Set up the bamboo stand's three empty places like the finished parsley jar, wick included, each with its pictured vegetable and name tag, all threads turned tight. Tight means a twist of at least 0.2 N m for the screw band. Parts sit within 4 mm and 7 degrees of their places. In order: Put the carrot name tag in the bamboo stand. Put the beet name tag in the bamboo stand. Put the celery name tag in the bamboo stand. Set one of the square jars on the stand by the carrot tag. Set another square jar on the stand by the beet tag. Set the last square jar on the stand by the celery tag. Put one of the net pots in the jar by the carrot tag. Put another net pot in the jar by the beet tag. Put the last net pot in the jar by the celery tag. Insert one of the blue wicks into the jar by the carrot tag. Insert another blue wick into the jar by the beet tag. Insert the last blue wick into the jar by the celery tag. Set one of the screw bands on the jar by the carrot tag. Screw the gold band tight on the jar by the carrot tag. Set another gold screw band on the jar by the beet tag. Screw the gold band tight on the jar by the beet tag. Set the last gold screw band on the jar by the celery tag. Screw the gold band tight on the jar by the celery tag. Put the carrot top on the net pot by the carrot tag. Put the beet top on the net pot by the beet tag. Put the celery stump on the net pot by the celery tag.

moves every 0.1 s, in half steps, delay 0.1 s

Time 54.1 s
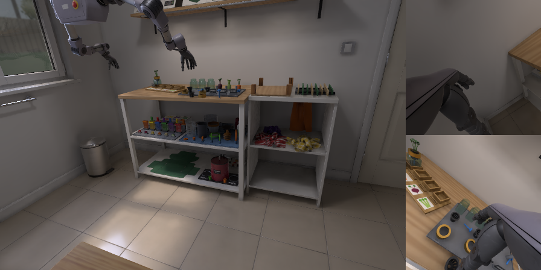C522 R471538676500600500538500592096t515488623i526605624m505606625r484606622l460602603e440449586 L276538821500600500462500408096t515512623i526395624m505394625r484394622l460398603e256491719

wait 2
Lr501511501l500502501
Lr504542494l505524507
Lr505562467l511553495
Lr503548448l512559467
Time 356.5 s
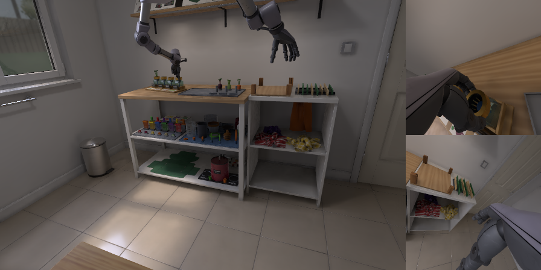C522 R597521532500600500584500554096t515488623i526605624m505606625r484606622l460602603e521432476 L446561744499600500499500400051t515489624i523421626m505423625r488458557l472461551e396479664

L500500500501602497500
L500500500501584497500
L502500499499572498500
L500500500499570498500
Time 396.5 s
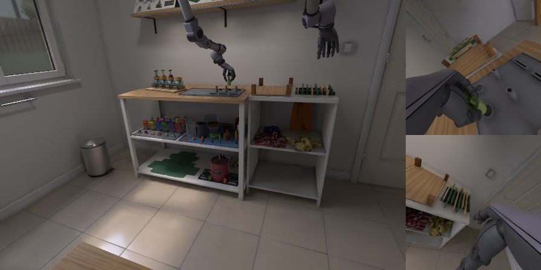C522 R660521558500600500567500574096t515488623i526605624m505606625r484606622l460602603e600432484 L552566704500600500404500529024t514474624i522436626m505434625r488457555l472460551e491482653

L425480529500488500500
L403476538500484500500
L385476543498482501500
L381474544498482501500
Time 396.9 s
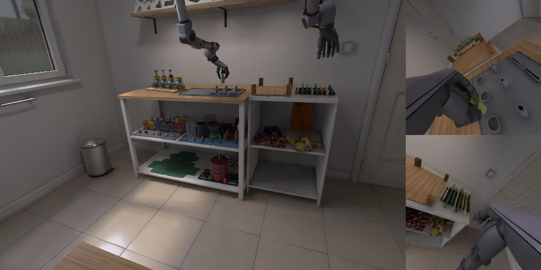C522 R660521558500600500567500574096t515488623i526605624m505606625r484606622l460602603e600432484 L537561709500600501402500521024t514474624i522436626m505434625r488457555l472460551e476484652

L380472547500480500500t503483496
L379472545500480500500
L378472546500480500500
L380472547500480500500
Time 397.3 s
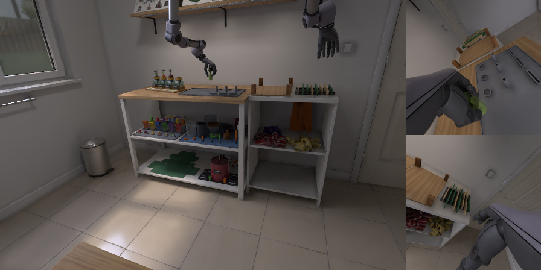C522 R660521558500600500567500574096t515488623i526605624m505606625r484606622l460602603e600432484 L512555718500600500400500507024t514474624i522436626m505435625r488457555l472460551e452481655

L378472546500480500500
L379472545500480500500
L378472546500480500500
L379472545500480500500
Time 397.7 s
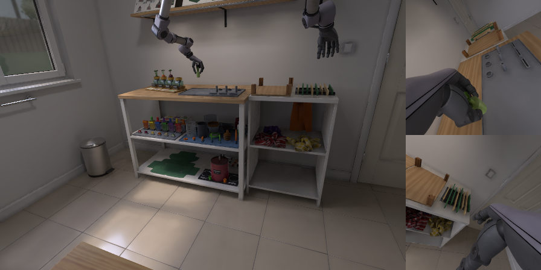C522 R660521558500600500567500574096t515488623i526605624m505606625r484606622l460602603e600432484 L487549728500600500400500493024t515474624i522436626m505434625r488457555l472460551e431470661

L378472546500480500500
L382474546500482500500
L396478542500484500500
L413486533500486500500
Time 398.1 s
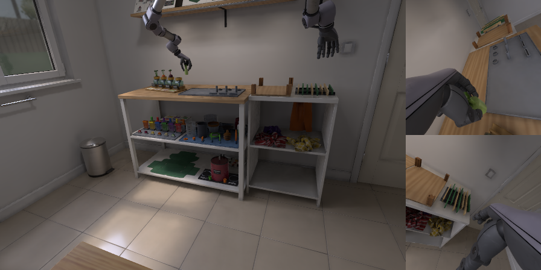C522 R660521558500600500567500574096t515488623i526605624m505606625r484606622l460602603e600432484 L462543738500600500402500479024t515474624i522436626m505435625r488457555l472460551e417455668

L434500524500488500500
L454512516500492500500
L478524509
L491530505
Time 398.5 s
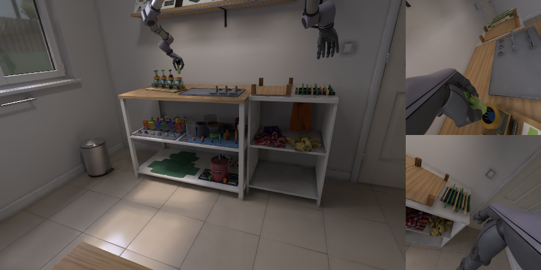C522 R660521558500600500567500574096t515488623i526605624m505606625r484606622l460602603e600432484 L447543743500600500405500470024t515474624i522436626m505435625r488457555l472460551e416450671

L500522500
L500508500
hold
hold
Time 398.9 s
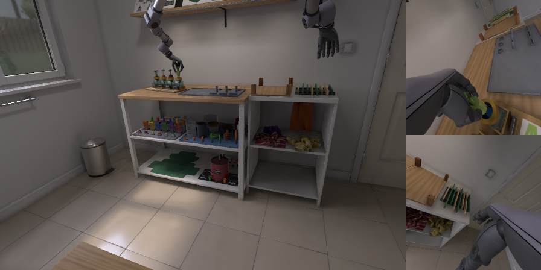C522 R660521558500600500567500574096t515488623i526605624m505606625r484606622l460602603e600432484 L446547744500600500405500470024t515474624i522436626m505435625r488457555l472460551e419454672

hold
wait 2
L503506501494500505500
L504514500489498510500
L506528499490500507500
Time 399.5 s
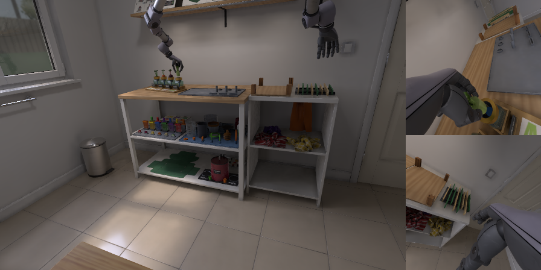C522 R660521558500600500567500574096t515488623i526605624m505606625r484606622l460602603e600432484 L446547744498600499405498470024t515474624i522436626m505435625r488457555l472460551e420454672

L502538499
L500538500
L500532500t501487497i500507498m500505499
L500520500t500496499i500502499m500502499
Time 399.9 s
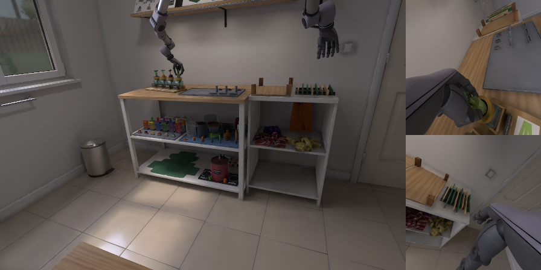C522 R660521558500600500567500574096t515488623i526605624m505606625r484606622l460602603e600432484 L447554744496600494405494470024t515474624i522436626m505435625r488457555l472460551e429460675

L501508502t500501500i500499500m500499500
hold
L500502500i500499500m500499500
Lt500501500m500499500
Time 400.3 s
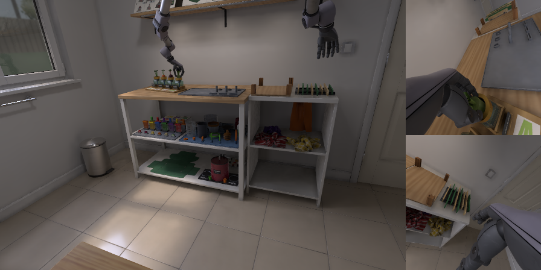C522 R660521558500600500567500574096t515488623i526605624m505606625r484606622l460602603e600432484 L447556744495600494405494470027t514476625i522434626m505433625r488457555l472460551e433461676

Lt500503500i500497500m500497500
Lt500506500i501492500m500493500r500501503l500501502
Lt501508500i501490500m500491500r500503506l500501504
Li501492499m500493500r500503507l500501504
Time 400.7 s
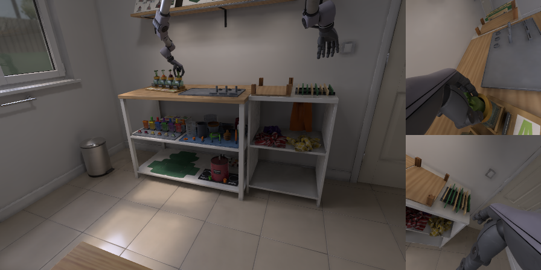C522 R660521558500600500567500574096t515488623i526605624m505606625r484606622l460602603e600432484 L447557744495600495405494470037t514480625i523428626m505428625r488458557l472461552e433461676

Lt500503499m500497500r500501506l500501505
L500498500i500499500r500500504l500501504
L498482501r500500503l500501503
L498460501
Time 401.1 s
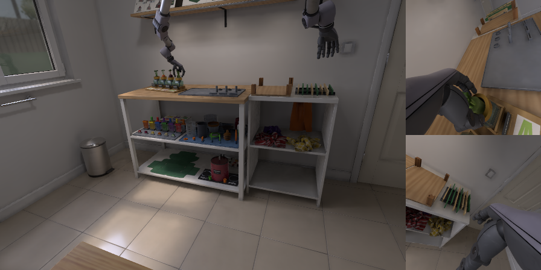C522 R660521558500600500567500574096t515488623i526605624m505606625r484606622l460602603e600432484 L447556744495600494405494470046t515484624i523423625m505423625r489460565l473462558e431460676

L498434501t500499501l500500501
L500416500500498500500
L501420497500494500500
L501438493499488498500
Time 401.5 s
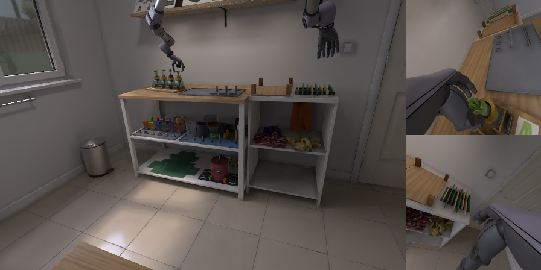C522 R660521558500600500567500574096t515488623i526605624m505606625r484606622l460602603e600432484 L446544744495600495405493470046t515484624i523423626m505423625r489460566l473462559e419453673

L504464485499472498500
L503480479502456499500
L503492476502454499500
L504492478501458497500
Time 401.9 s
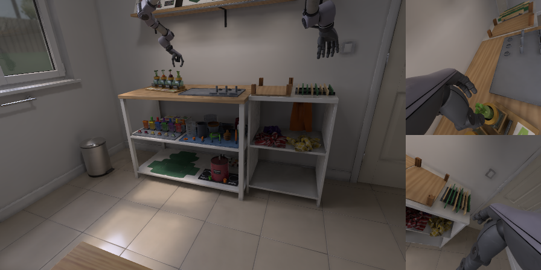C522 R660521558500600500567500574096t515488623i526605624m505606625r484606622l460602603e600432484 L447535741495600494412493453045t515483625i523423626m505423625r489460566l473462559e407439671

L504492482501462497500
L503492480502462499500
L505492479502462499500
L507492478502460499500
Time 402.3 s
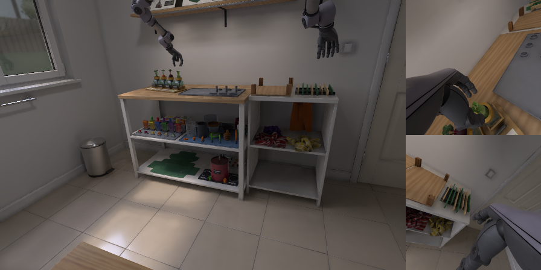C522 R660521558500600500567500574096t515488623i526605624m505606625r484606622l460602603e600432484 L448533736498600495431495428045t515483625i523423626m505423625r489460566l473462559e401432666

L505492479502460499500
L504492478502462499500
L504490478502462499500
L505488470502456499500
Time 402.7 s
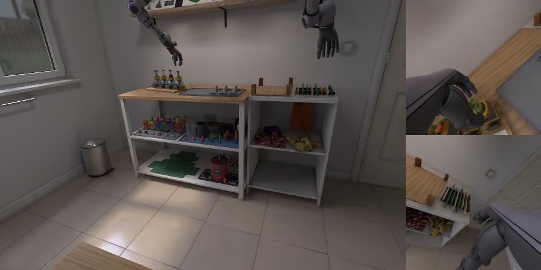C522 R660521558500600500567500574096t515488623i526605624m505606625r484606622l460602603e600432484 L449532732499600495450495413045t515483625i523423626m505423625r489460566l473462559e398432662

L508482458503444501500
L512476444504438500500
L517470431504438500500
L515470423505446502500
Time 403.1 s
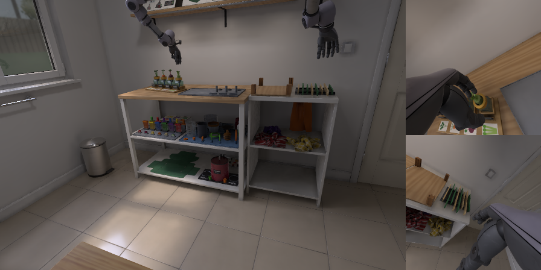C522 R660521558500600500567500574096t515488623i526605624m505606625r484606622l460602603e600432484 L451528724501600497485497401045t515483625i523423626m505423625r489460566l473462559e396428661

L514476430504464503500
L511486447501482502500
L505494475
hold
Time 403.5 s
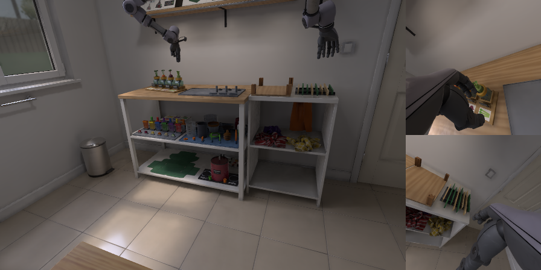C522 R660521558500600500567500574096t515488623i526605624m505606625r484606622l460602603e600432484 L453523710500600500512500401045t515483625i523423626m505423625r489460566l473462559e394434650

hold
hold
hold
hold
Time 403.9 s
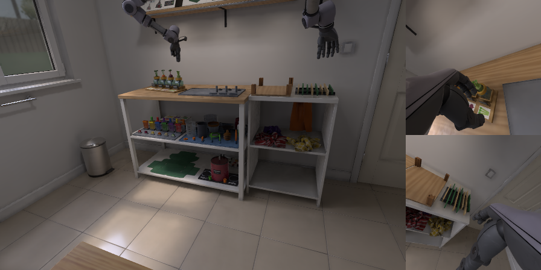C522 R660521558500600500567500574096t515488623i526605624m505606625r484606622l460602603e600432484 L454523709500600500513500401045t515483625i523423626m505423625r489460566l473462559e394434649

hold
hold
hold
hold
